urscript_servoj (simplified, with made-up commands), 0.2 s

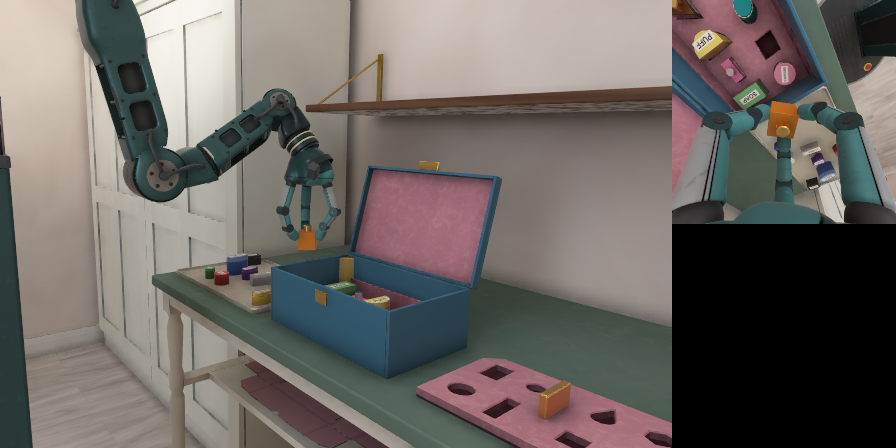R joints 1 6 118 -35 -99 -137, 416 -69 164, -4 -3 -100, -54 84 0, 36, tips 0 -26 152, 23 14 152, -22 13 152. Torso joints 719. Base. Camera -109 -907 349, 57 80 -17, 82 -58 2
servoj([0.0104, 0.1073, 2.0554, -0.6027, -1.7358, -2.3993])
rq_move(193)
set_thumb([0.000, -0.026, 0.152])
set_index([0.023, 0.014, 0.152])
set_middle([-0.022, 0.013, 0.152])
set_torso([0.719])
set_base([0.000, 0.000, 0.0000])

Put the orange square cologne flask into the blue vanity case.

servoj([0.0395, 0.1289, 2.0229, -0.6556, -1.7895, -2.3048])
rq_move(218)
set_thumb([0.000, -0.018, 0.149])
set_index([0.012, 0.007, 0.148])
set_middle([-0.011, 0.006, 0.147])
set_base([0.000, 0.000, 0.0005])
